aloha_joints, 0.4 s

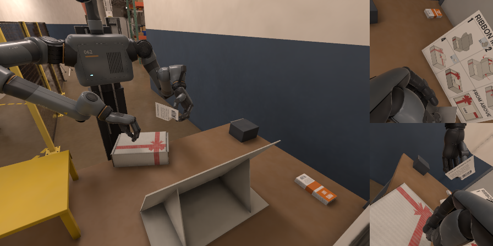R joints 78 63 -109 119 0 -14 74, 485 6 132, 21 17 -96, 38 89 24, 0, tips 15 47 121, 24 52 125, 6 53 125, -13 51 121. L joints 5 25 -8 130 27 -82 119, 569 186 233, 49 -78 -39, -46 -61 64, 11, tips 17 -34 122, 25 -61 124, 6 -62 124, -14 -63 121. Torso joints 673. Base. Camera 1132 -127 563, -74 46 -50, 52 86 2
[0.095, 0.437, -0.139, 2.263, 0.468, -1.425, 2.079, 0.12, 0.017, -0.034, 0.122, 0.025, -0.061, 0.124, 0.006, -0.062, 0.124, -0.014, -0.063, 0.121, 1.368, 1.098, -1.901, 2.085, 0.000, -0.241, 1.293, 0.00, 0.015, 0.047, 0.121, 0.024, 0.052, 0.125, 0.006, 0.053, 0.125, -0.013, 0.051, 0.121, 0.673, 0.000, 0.000, 0.000]

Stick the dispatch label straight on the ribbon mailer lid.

[0.163, 0.440, -0.092, 2.260, 0.451, -1.474, 2.158, 0.11, 0.017, -0.034, 0.122, 0.025, -0.060, 0.124, 0.006, -0.062, 0.124, -0.014, -0.063, 0.121, 1.454, 1.084, -1.985, 2.224, -0.032, -0.393, 1.233, 0.00, 0.018, 0.053, 0.119, 0.023, 0.044, 0.122, 0.006, 0.048, 0.123, -0.013, 0.051, 0.121, 0.673, 0.000, 0.000, 0.000]
